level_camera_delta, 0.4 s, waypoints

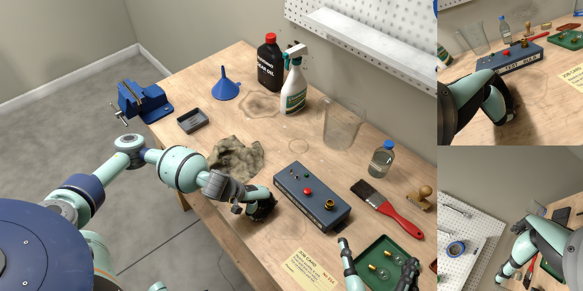R 217 598 236, 32 -7 94, 94 13 -31, 96, tips 15 -12 123, 21 106 124, 4 106 125, -13 107 122. L 43 904 485, 17 95 -25, -82 0 -57, 0, tips 18 -36 106, 19 -56 108, 6 -43 74, -10 -41 67. Camera 1779, -8 76 65, 99 10 0

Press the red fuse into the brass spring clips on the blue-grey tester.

R500500500 L500503500500500500501t499497500i500505500m500500500r500500500
